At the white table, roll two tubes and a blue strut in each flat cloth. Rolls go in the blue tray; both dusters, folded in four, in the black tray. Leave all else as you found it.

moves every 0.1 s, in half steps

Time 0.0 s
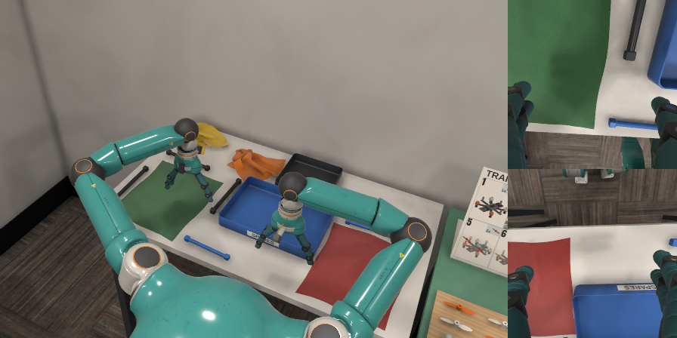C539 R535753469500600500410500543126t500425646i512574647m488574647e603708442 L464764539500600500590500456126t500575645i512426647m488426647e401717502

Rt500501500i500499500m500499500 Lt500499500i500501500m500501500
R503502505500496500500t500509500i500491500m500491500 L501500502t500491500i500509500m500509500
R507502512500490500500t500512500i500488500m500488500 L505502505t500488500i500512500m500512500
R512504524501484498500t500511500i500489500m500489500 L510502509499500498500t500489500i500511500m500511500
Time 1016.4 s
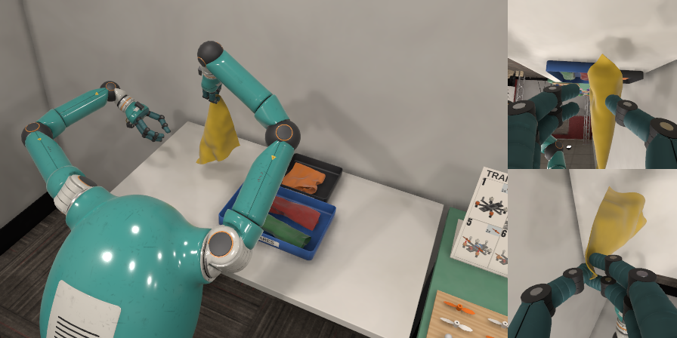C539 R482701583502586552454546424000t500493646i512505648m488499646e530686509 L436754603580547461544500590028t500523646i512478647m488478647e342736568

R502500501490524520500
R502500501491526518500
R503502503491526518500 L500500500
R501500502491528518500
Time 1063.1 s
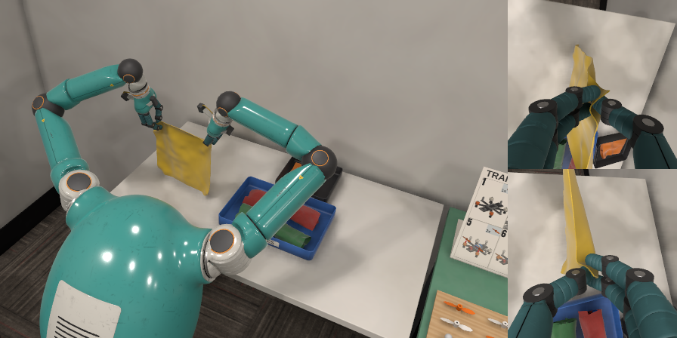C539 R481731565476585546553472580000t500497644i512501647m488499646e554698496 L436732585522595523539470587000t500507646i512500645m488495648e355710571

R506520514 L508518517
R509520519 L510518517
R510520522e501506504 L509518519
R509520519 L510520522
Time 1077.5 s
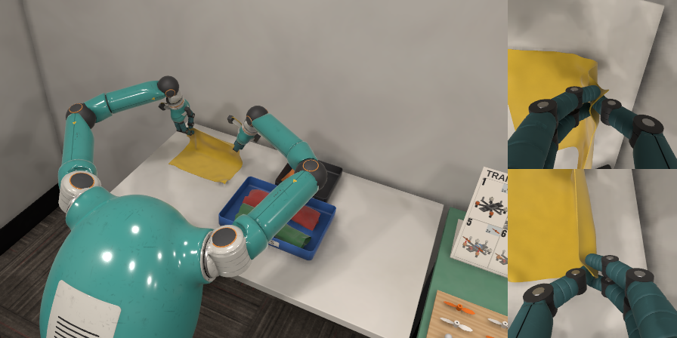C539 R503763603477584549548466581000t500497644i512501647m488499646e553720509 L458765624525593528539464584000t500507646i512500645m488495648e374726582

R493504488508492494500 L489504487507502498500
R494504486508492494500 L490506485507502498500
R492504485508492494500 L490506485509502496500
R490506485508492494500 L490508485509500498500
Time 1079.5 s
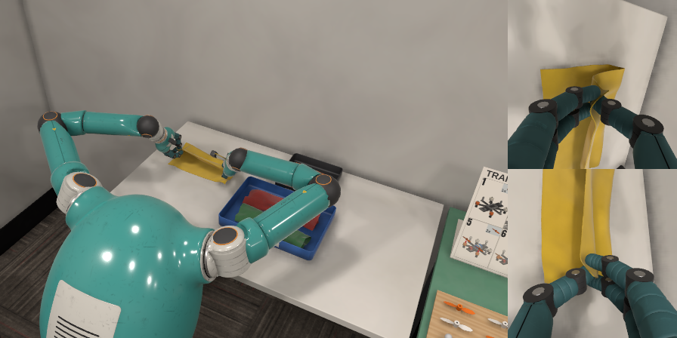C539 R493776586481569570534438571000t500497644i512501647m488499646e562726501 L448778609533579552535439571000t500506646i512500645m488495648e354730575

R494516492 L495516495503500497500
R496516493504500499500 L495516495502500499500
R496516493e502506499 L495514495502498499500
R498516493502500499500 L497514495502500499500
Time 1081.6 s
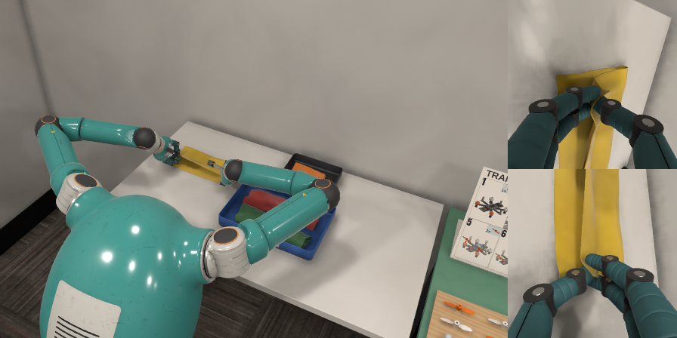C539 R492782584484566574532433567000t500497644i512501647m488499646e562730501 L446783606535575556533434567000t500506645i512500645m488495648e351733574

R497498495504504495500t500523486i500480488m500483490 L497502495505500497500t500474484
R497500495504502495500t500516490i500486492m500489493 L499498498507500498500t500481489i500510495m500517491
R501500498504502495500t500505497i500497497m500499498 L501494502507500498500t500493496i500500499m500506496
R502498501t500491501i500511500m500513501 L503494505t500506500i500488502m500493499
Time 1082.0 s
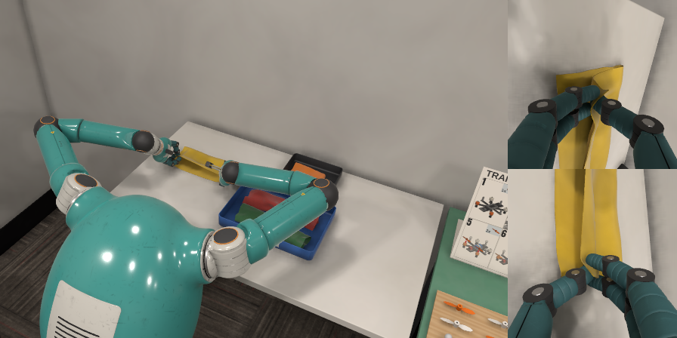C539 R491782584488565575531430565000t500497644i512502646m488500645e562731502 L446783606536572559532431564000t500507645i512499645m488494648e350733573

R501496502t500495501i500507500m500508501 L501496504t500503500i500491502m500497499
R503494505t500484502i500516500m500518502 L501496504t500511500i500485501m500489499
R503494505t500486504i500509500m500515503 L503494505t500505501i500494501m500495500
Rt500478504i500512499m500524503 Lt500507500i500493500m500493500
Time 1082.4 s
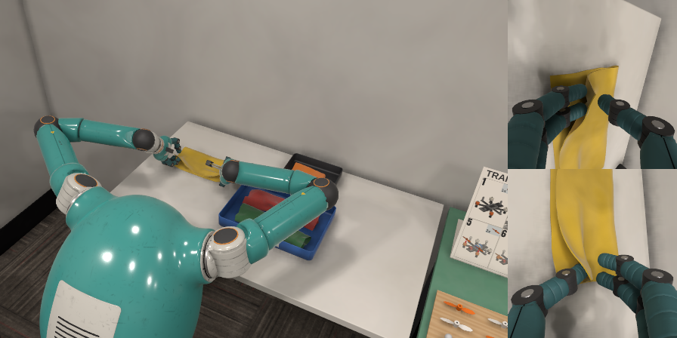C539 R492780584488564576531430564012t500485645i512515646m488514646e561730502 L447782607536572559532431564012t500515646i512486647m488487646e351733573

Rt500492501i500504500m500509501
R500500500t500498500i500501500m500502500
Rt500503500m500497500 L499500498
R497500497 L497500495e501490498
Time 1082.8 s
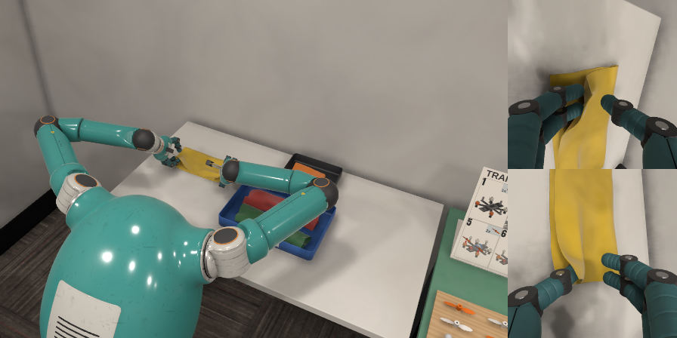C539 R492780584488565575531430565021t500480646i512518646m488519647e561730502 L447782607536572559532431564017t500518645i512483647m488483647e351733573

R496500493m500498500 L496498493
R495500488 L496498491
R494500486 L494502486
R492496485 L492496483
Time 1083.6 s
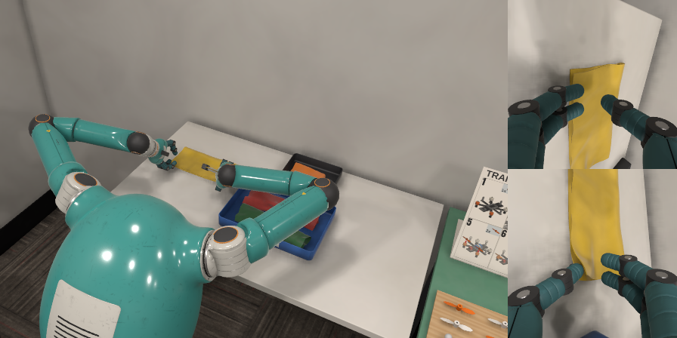C539 R488779577488564576531430564019t500482646i512517646m488517647e562730501 L443780600536572559532430564018t500518645i512483647m488483647e348730571

R490486483 L491488481
R492484483 L492486483
R494482486 L494484486
R494484490 L496482491
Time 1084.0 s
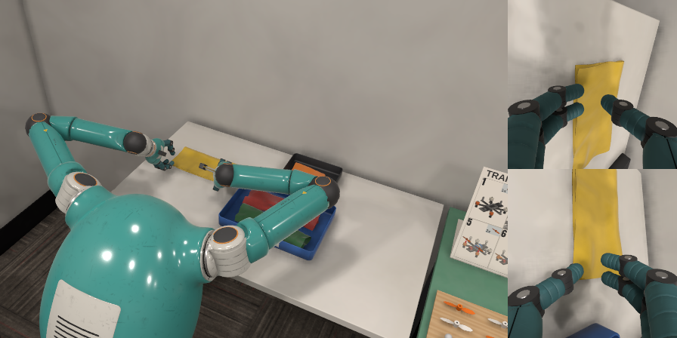C539 R487775574488564576531430564019t500482646i512517646m488517647e562728501 L442777597536572559532431565018t500518645i512483647m488483647e346728570

R495486495 L498484493
R497492497
hold
hold
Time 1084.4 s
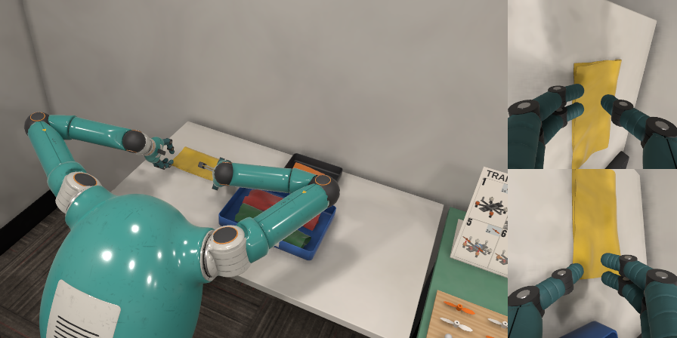C539 R486774574488565575531430565019t500482646i512517646m488517647e562727501 L441775596536572559532431564018t500518645i512483647m488483647e346727570

R498498506497496497500t500496500i500504501m500504500 L496496501498500499500t500503500i500497500m500497500
R495494511492492491500t500495500i500505501m500505500e491474510 L491494502494500500500
R492492514491490489500i500504500 L489492501493500502500m500497500
R493492517489488488500i500502500 L489490503491500502500
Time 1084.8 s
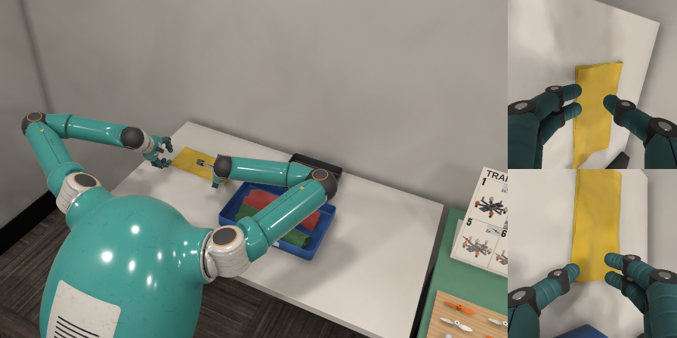C539 R485773576488569571523432570027t500477646i512521647m488522647e560723503 L440774596536574556533433567023t500521645i512480647m488481647e344726568

R493492517487488488500 L487488502491500502500
R493492519487486486500 L485490502491500502500
R492492521486486484500 L485490502491500504500
R492492521486486484500 L485488502489500503500
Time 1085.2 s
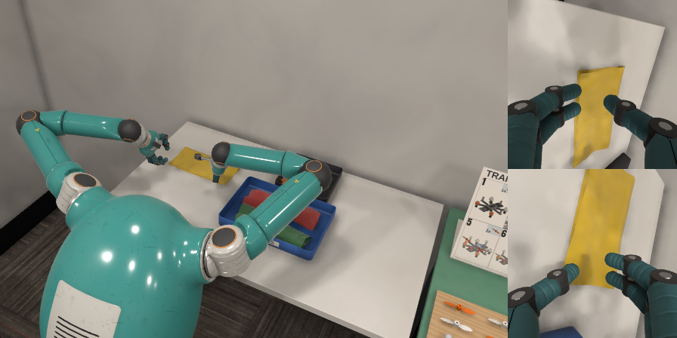C539 R484771580489577563508438578028t500477646i512522647m488522647e555718506 L437772597534579551534439572024t500521645i512480647m488480647e342723566

R490492520484484483500 L482488503489498503500
R490494522484482483500 L482488505489498503500
R489494524484482483500 L482488505487500502500
R490496522483482481500t500497500i500503500m500503500e459480528 L482488505487500502500
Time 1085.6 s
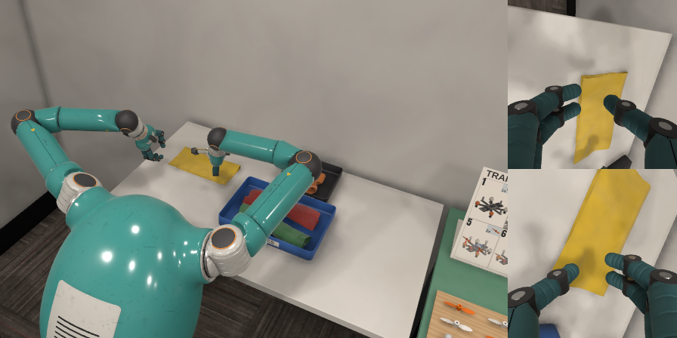C539 R482770584492585552491448585028t500477646i512522647m488522647e549714512 L433769598532584544534446577024t500521645i512480647m488480647e340721563

R490498522483480481500e457480527 L480488505487500502500
R488498521484480483500i500503500e457486527 L478488504487500502500
R490498522485476485500e466500524 L480488505487500502500
R490500522486472490500e473510521 L480490505487500502500
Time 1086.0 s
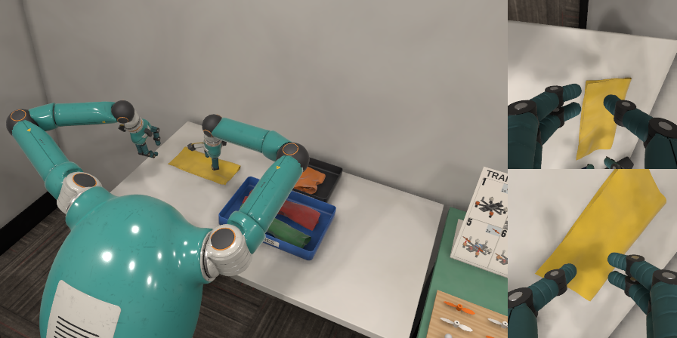C539 R479770589495592540470461587034t500474646i512525647m488525647e540711517 L428767598530588536535455582024t500521645i512480647m488480647e337719561

R490502520486472492500e471508521 L479490507487500502500
R490502520486472490500 L479490509486500504500t500502500i500498500m500498500
R490504520486470490500 L479492507486500504500
R492504521488470492500 L481492507488502505500
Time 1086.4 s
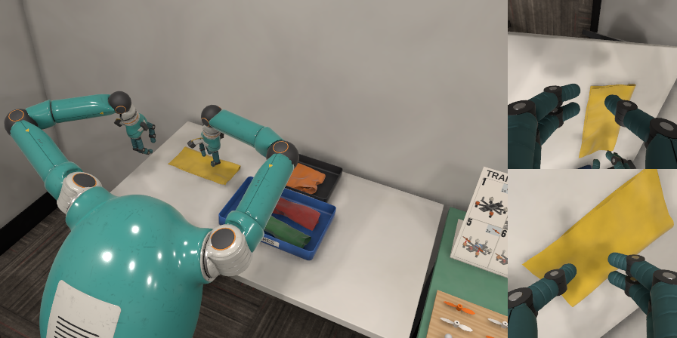C539 R477771593494596529450472582034t500474646i512525647m488525647e534713522 L424765600528592527536464586027t500523645i512479647m488479647e337718560

R493506519488472492500 L481492507488502505500
R491506518488474490500 L481492507488504505500
R491508518488474490500 L481492509488504505500
R491508518488474492500 L481492509488504505500
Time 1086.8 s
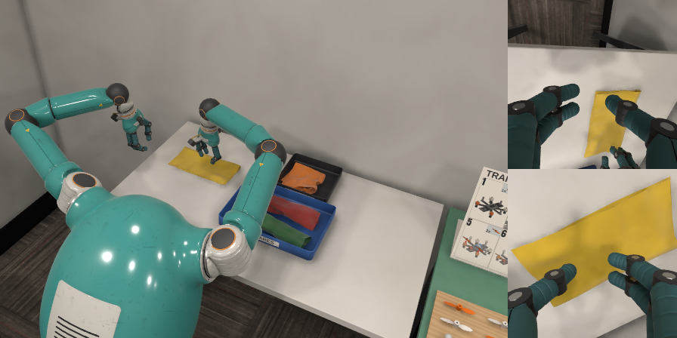C539 R476772596495598520435482573034t500474646i512525647m488525647e525716526 L420764601525595519539472588028t500523645i512478647m488478647e337718560

R493510517488474492500 L483494508489504503500
R494510515490476493500 L483494508489504503500
R492510512490478493500 L481494507489504503500
R492512512489480495500 L484494506489502503500
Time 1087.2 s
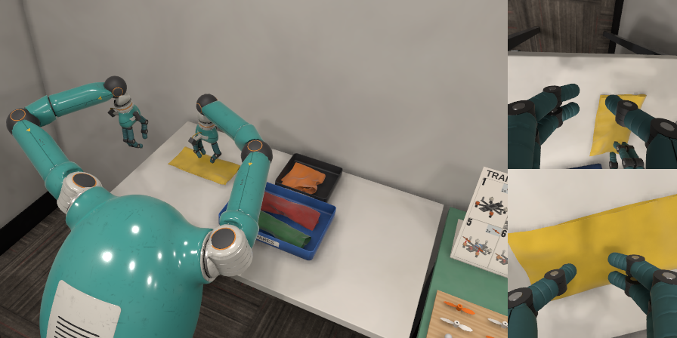C539 R474774600497600509420492560034t500474646i512525647m488525647e515719530 L416762603523597509543482588028t500523645i512478647m488478647e338718561

R494518513490482497500 L486496506491502504500
R494524513492482498500 L488498507493502504500e505494504
R495526511492484498500 L488498505493502504500
R495524509494488500500 L490496506493502502500
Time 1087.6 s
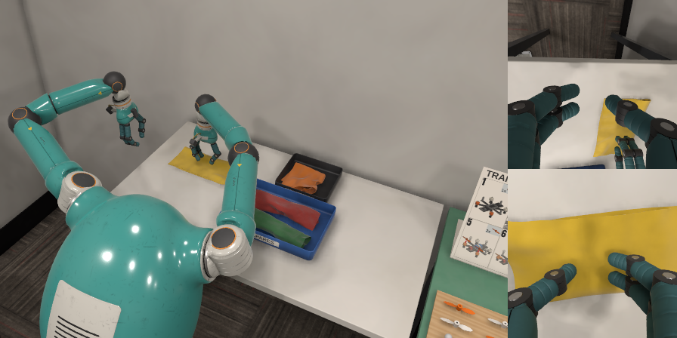C539 R473779602498600502413497550034t500474646i512525647m488525647e506723533 L413761604521598503545488589028t500523645i512478647m488478647e339718562

R498516506496494501500
L498500499
hold
L500500500
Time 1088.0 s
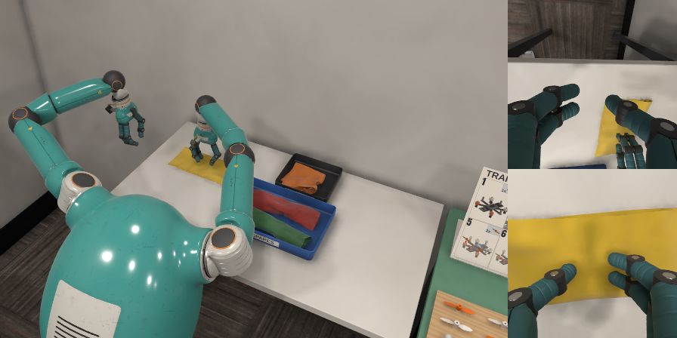C539 R473781602497600501413497549034t500474646i512525647m488525647e503725533 L412761604521598502545489589028t500523645i512478647m488478647e339718562

hold
R500500500
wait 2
R500504500
R498508499
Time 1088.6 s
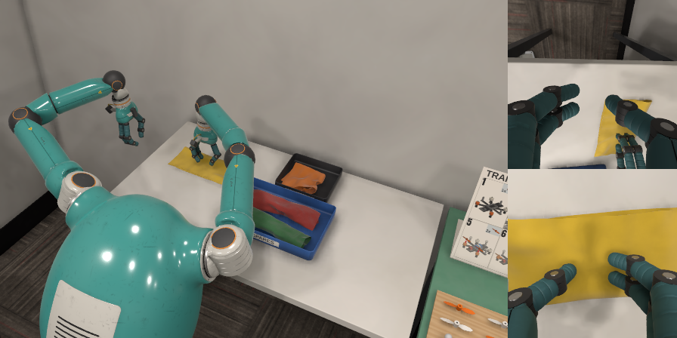C539 R473781602497600501413497549034t500474646i512525647m488525647e503725533 L413761604521598502545489589028t500523645i512478647m488478647e339718562

R498510499
R498510499
R499510502
R499508502501498498500
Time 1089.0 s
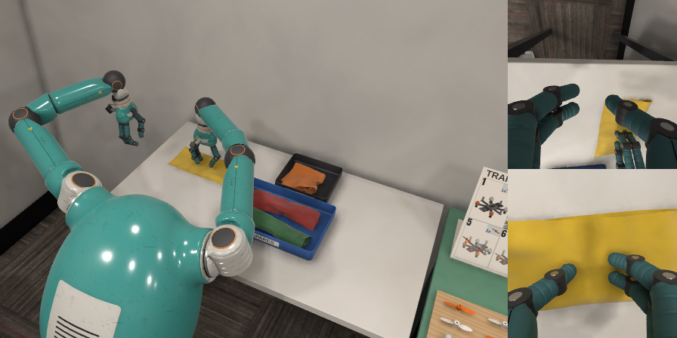C539 R472783602497600501413497549034t500474646i512525647m488525647e503727533 L413761604521598502545489589028t500523645i512478647m488478647e339718562

R500504500
hold
R500500500
hold
R500502500
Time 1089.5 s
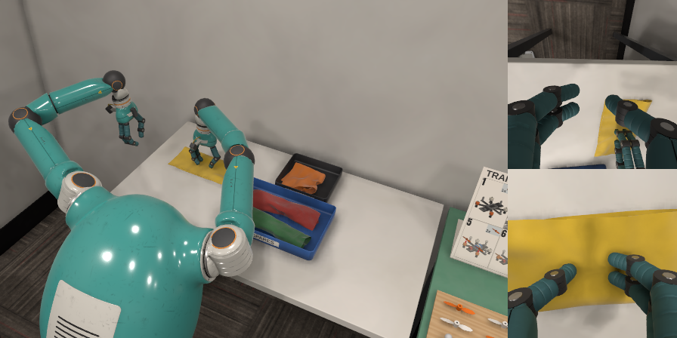C539 R472784603498600501412498548034t500474646i512525647m488525647e503727533 L413761604521598502545489589028t500523645i512478647m488478647e339718562

R500506500
R500510500
R500514500
R500514500
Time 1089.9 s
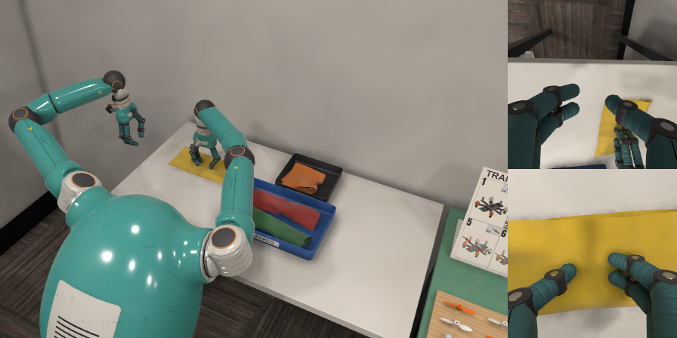C539 R472785603498600501412498548034t500474646i512525647m488525647e503728533 L413761604521598502545489589028t500523645i512478647m488478647e339718562

R500512500
hold
R500510500t500499500
R500508500
hold
R500506500
hold
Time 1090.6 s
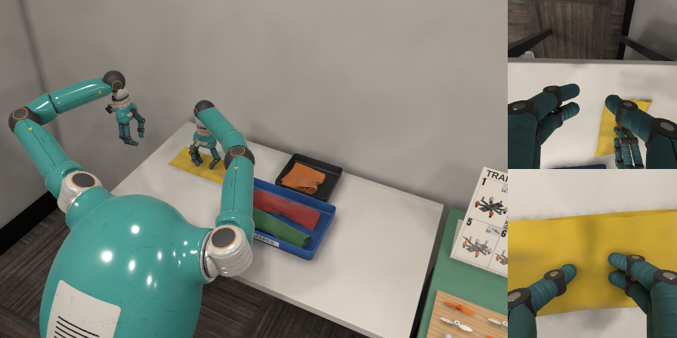C539 R472785602499600501412498548034t500474645i512525647m488525647e503728533 L412761604521598502545489589028t500523645i512478647m488478647e339718562

hold
hold
R500508500
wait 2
Rt500504500i500495500m500495500
R500506500
Rt500504500i500495500m500495500
Rt500504500i500495500m500495500
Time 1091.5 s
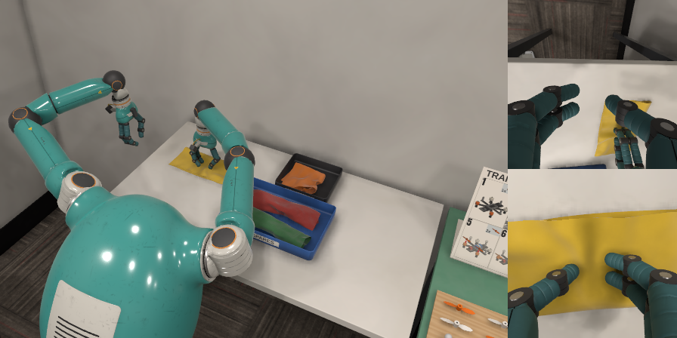C539 R472785602498600501412498548027t500477645i512521647m488521647e503728533 L413761604521598502545489589028t500523645i512478647m488478647e339718562

Rt500504500i500495500m500495500
R500508500t500504500i500495500m500495500
Rt500504500i500495500m500495500
Rt500504501i500495500m500495500
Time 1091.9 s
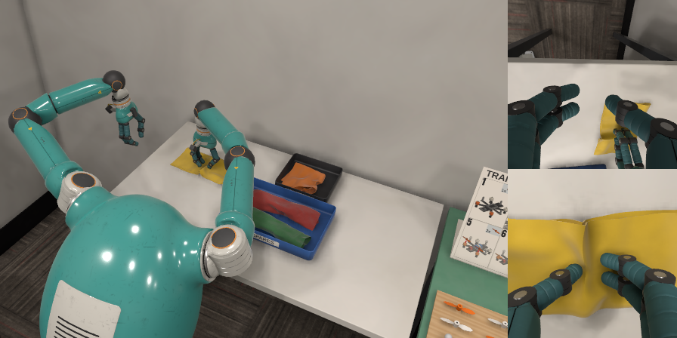C539 R472785603498600501412498548018t500481645i512516647m488517647e503728533 L412761604521598502545489589028t500523645i512478647m488478647e339718562

R500506500t500504501i500495500m500495500
Rt500504500i500495500m500495500
Rt500505500i500494500m500494500
Rt500505500i500494500m500494500
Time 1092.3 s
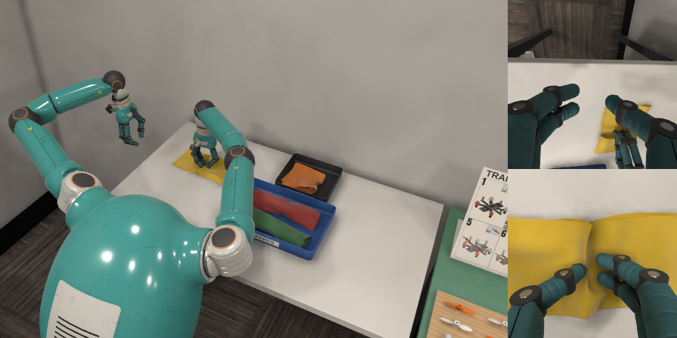C539 R472785602498600501412498548009t500485645i512511647m488512647e503728533 L413761604521598502545489589028t500523645i512478647m488478647e339718562

Rt500505500i500494500m500494500
Rt500505500i500494500m500494500
Rt500505500i500493499m500494499
Rt500505500i500493499m500493499
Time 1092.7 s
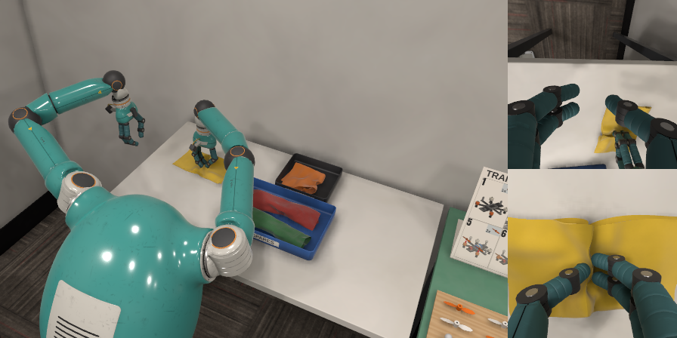C539 R472785603498600502412498548000t500489646i512507648m488506647e503728533 L412761604521598502545489589028t500523645i512478647m488478647e339718562

Rt500506498i500494498m500495498
Rt500516492i500486493m500487494
R502508501t500525486i500478489m500479489
Rt500528483i500476487m500477487
hold
hold
hold
Rt500527484
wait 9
R500508500
hold
hold
hold
hold
R500500500
R502498501
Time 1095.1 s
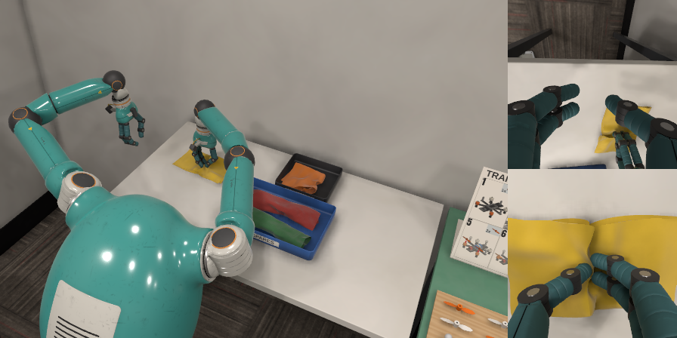C539 R472785603498600501412498548000t500491645i512506648m488506648e503728533 L413761604521598502545489589028t500523645i512478647m488478647e339718562

R500496500
R500490500
R500486500502502501500
R500484500
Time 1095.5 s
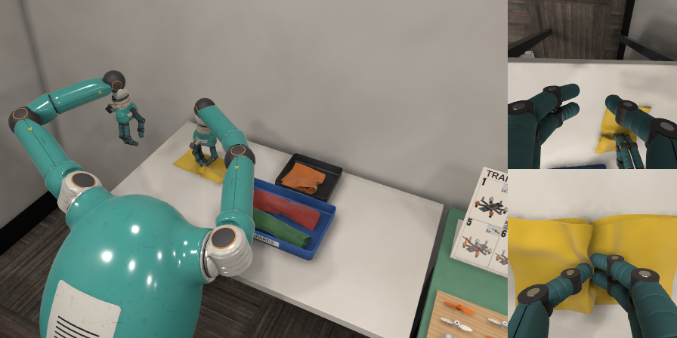C539 R472783603498600502413497549000t500491645i512506648m488506648e503727533 L412761604521598502545489589028t500523645i512478647m488478647e339718562

R500484500
R500484500
R500482500
R500482500
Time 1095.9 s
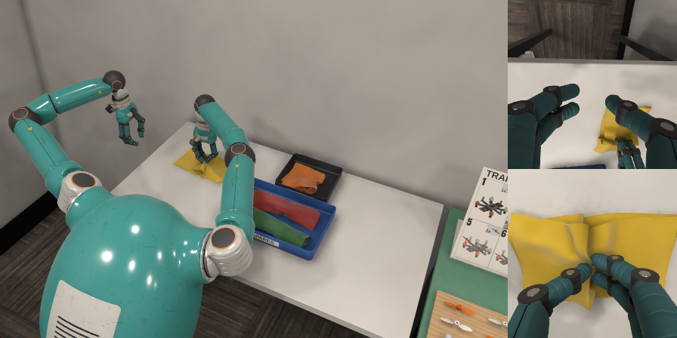C539 R472779603498600502413497549000t500491645i512506648m488506648e503725533 L413761604521598502545489589028t500523645i512478647m488478647e339718562

R500482500
R501480498
R501480498502500499500
R500480500
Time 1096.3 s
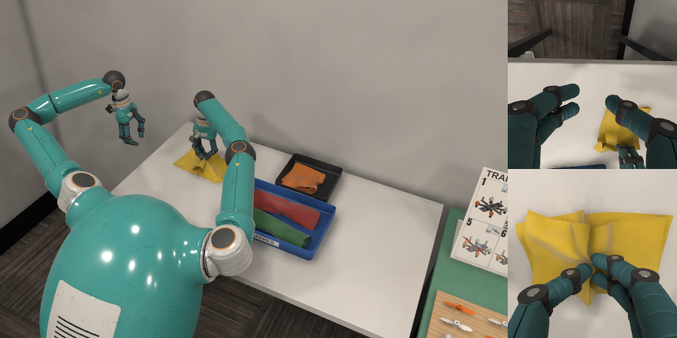C539 R472775602498600503413497549000t500491645i512506648m488506648e504723533 L413761604521598502545489589028t500523645i512478647m488478647e339718562

R500478500
R500478500502500501500
R502478501
R502478501 L500500500
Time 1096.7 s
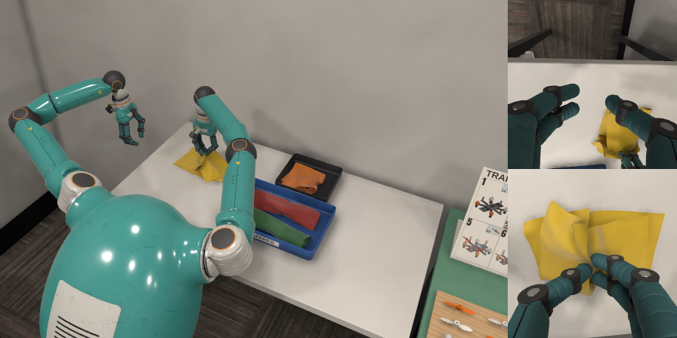C539 R473770602498600504413496549000t500491645i512506648m488506648e504720532 L413761604521598502545489589028t500523645i512478647m488478647e339718562

R501478498502500499500
R501480498
R502480499
R502480501
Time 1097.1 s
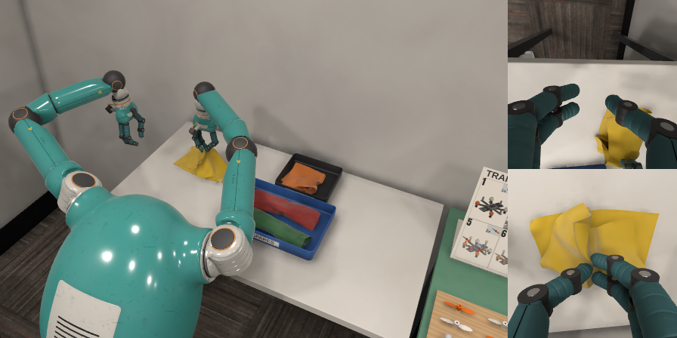C539 R473766602499600505413496549000t500491645i512506648m488506648e504718532 L412761604521598502545489589028t500523645i512478647m488478647e339718562

R502478501502500501500
R502480499
R505482497502500499500
R505482497
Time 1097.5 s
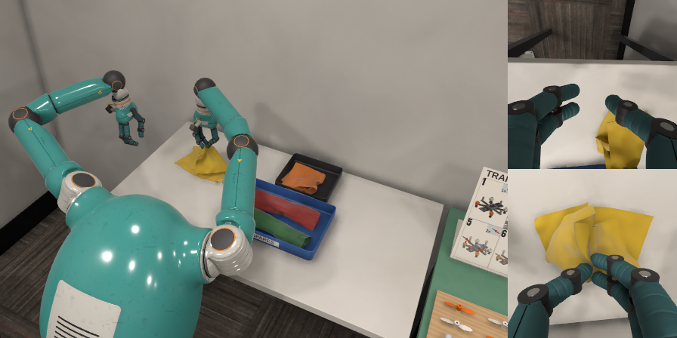C539 R474761602499600507413496548000t500491645i512506648m488506648e505716531 L412761604521598502545489589028t500523645i512478647m488478647e339718562

R507482498502502501500
R507482498e510484493
R507484498502500501500
R507484498
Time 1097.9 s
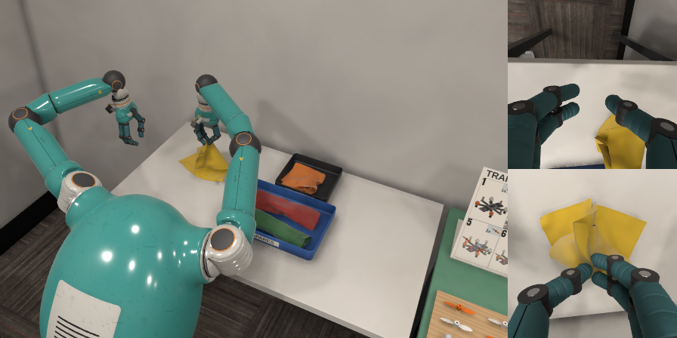C539 R475758601499600508413495549000t500491645i512506648m488506648e507713530 L412761604521598502545489589028t500523645i512478647m488478647e339718562

R509488496502500501500
R509488496
R509488498
R507488498
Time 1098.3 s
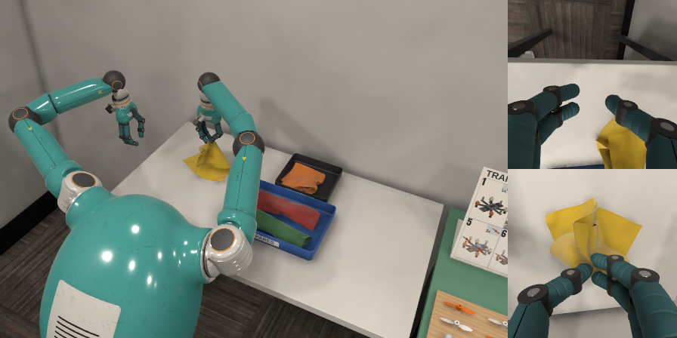C539 R477755601499600509413494549000t500491645i512506648m488506648e509711530 L412761604521598502545489589028t500523645i512478647m488478647e339718562

R505490497502500499500
R505492497
R504494499
hold
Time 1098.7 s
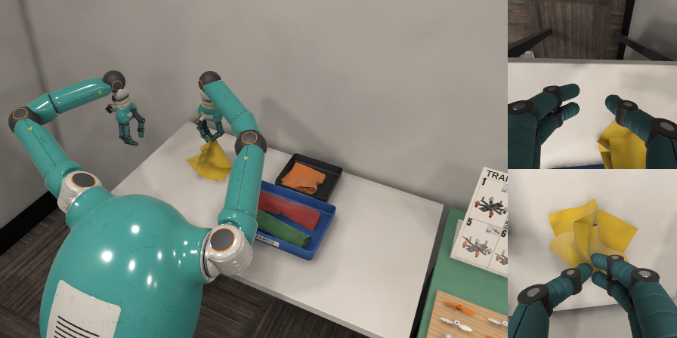C539 R478753600499599510413494549000t500491645i512506648m488506648e511710529 L412761604521598502545489589028t500523645i512478647m488478647e339718562

hold
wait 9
L507500496497498497500t500498500i500501500m500502500
L516500494494494492500t500495499i500504499m500504499
L521502491493492488500t500498500i500502500m500502500
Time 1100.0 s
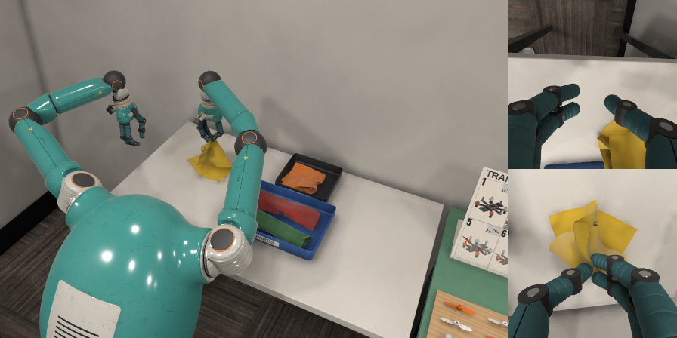C539 R478753600499599510413494549000t500491645i512506648m488506648e511710529 L414761604522598500544490589026t500522645i512478647m488479647e339718562

L522502490493492488500
L524502490493492488500
L526502489492490485500t500501500
L529502487490490483500
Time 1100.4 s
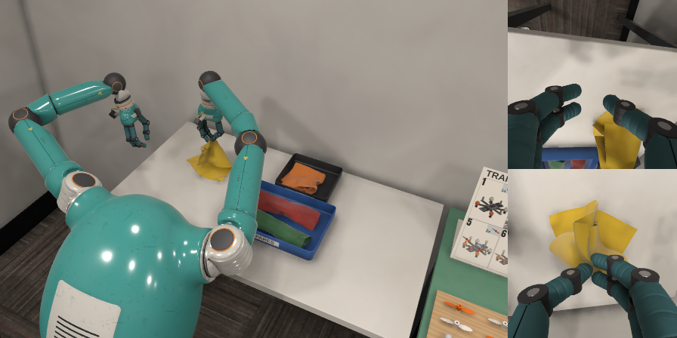C539 R478754600499599510413494549000t500491645i512506648m488506648e511710529 L420762601533594496536491593023t500520645i512480647m488480647e339718562

L529502487490490483500
L529504485488488482500
L529504485488488482500
L531504486489488480500
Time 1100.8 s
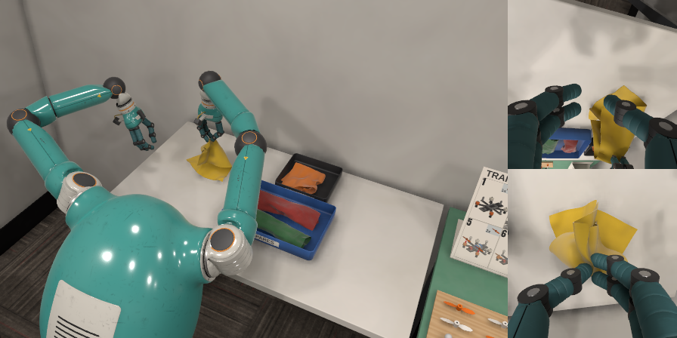C539 R478754600499599510413494549000t500491645i512506648m488506648e511710529 L426762598545589492527495596024t500521645i512480647m488480647e338719561

L531506486489486480500
L532506484490486478500t500497499i500503499m500503499
L532506484491484479500t500501500i500501500m500501500
L530506483495482480500t500497499i500502499m500503499
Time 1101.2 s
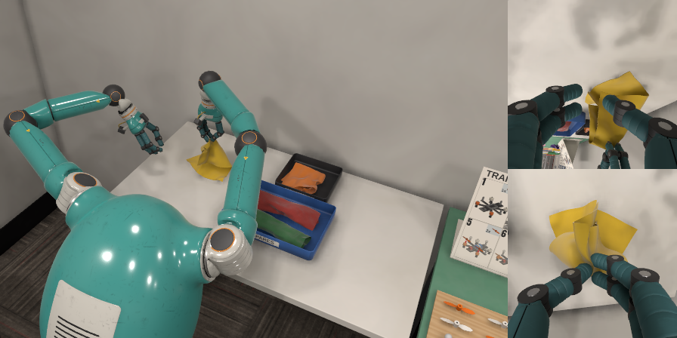C539 R478754600499599510413494549000t500491645i512506648m488506648e511710529 L433763595559581492516499599021t500520645i512481646m488482646e336719559

L530508483499480481500t500500501i500499500m500499500
L530510483502480480500
L529510485502480480500i500499501
L527510485502480480500
